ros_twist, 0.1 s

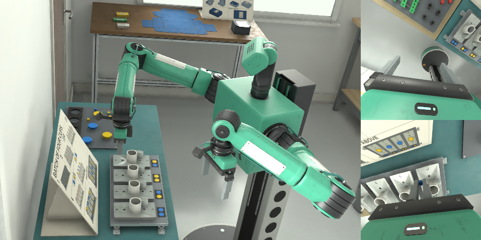R 562 -164 110, -1 -1 -100, -42 -91 1, 11. L 474 380 336, 0 0 -100, 0 -100 0, 110. Camera 1174 1302 1228, -44 -74 -51, -89 45 12

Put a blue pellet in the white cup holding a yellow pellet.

right_twist: {linear: {x: 0.015, y: 0.233, z: 0.022}, angular: {x: 0.00, y: 0.00, z: 0.00}}
right_gripper: {position: 0.000}
left_twist: {linear: {x: 0.001, y: 0.004, z: -0.001}, angular: {x: 0.00, y: 0.00, z: 0.00}}
left_gripper: {position: 0.110}
